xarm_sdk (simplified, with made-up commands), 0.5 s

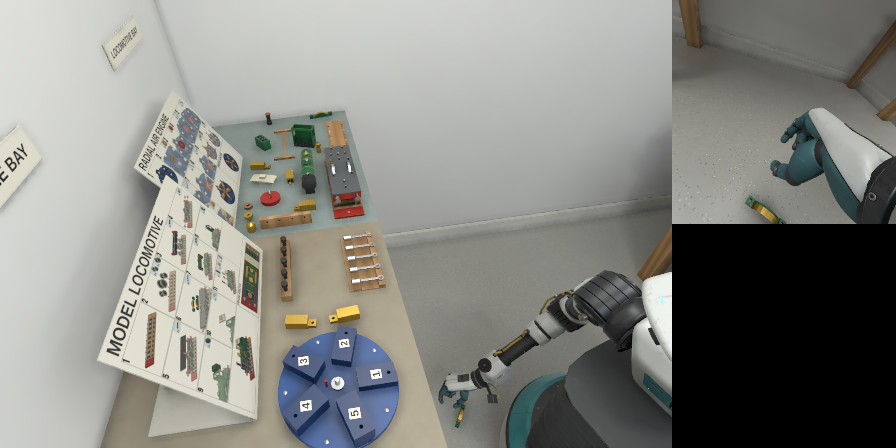R 320 -347 144, 33 14 -93, 75 -64 16, 19, tips 15 23 124, 16 70 125, 6 44 75, -10 40 66, -21 39 60. Base. Camera 807 68 1553, -23 -70 -67, -92 38 -8
arm.set_servo_cartesian([320.2, -346.5, 144.2, 170.1, -18.4, 52.6])
arm.set_gripper_position(167)
arm.move_thumb(15.1, 23.1, 124.1)
arm.move_index(15.5, 70.2, 125.0)
arm.move_middle(6.4, 43.8, 74.7)
arm.move_ring(-9.9, 40.1, 66.5)
arm.move_little(-21.4, 39.4, 59.8)
base.move(0.0, 0.0, 0.0)

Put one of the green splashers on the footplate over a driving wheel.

arm.set_servo_cartesian([293.7, -349.6, 107.1, 176.6, -8.1, 42.8])
arm.set_gripper_position(166)
arm.move_thumb(15.2, 23.2, 124.1)
arm.move_index(15.4, 70.3, 124.9)
arm.move_middle(6.4, 43.8, 74.1)
arm.move_ring(-9.9, 40.2, 65.8)
arm.move_little(-21.2, 39.5, 59.8)
base.move(0.0, -0.2, 0.0)
